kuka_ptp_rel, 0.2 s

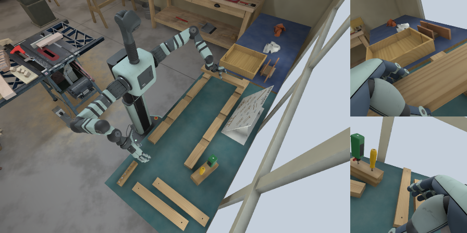R joints 141 94 67 114 72 0 -38, 451 -397 300, 16 43 -89, 94 -34 0, 80, tips 13 -7 104, 18 86 105, 3 86 105, -11 86 102. L joints 132 57 20 102 59 34 46, 503 525 172, 49 7 -87, 1 -100 -7, 52, tips 12 -6 105, 17 -71 105, 3 -71 105, -11 -72 102. Torso joints 812. Base. Camera 806 -568 1206, -33 43 -84, 81 58 -2

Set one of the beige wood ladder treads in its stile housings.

R: GRIP(80.6)
L: PTP_REL {A1 -9.97, A2 -2.06, A3 0.34, A4 -3.41, A5 -6.81, A6 2.63, A7 1.63}
L: GRIP(37.2)
